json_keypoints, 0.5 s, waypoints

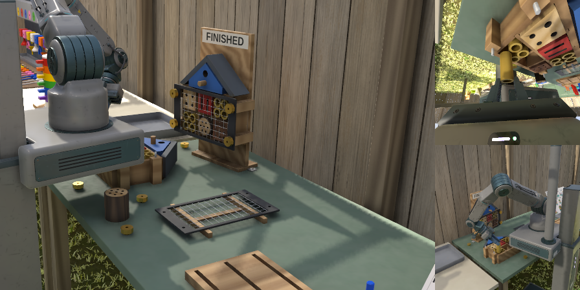R 237 250 150, -57 -42 -70, 59 -81 0, 27. Base. Camera -557 -1234 597, 63 72 -30, 76 -65 3
{"arm": {"points": [306.3, 301.0, 234.3, 223.5, 269.0, 150.2, 251.2, 231.3, 150.3]}, "base": [0.0, 0.0, 0.000]}

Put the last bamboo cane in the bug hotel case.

{"arm": {"points": [306.9, 299.4, 224.6, 225.2, 265.9, 140.5, 250.8, 231.1, 140.6]}}
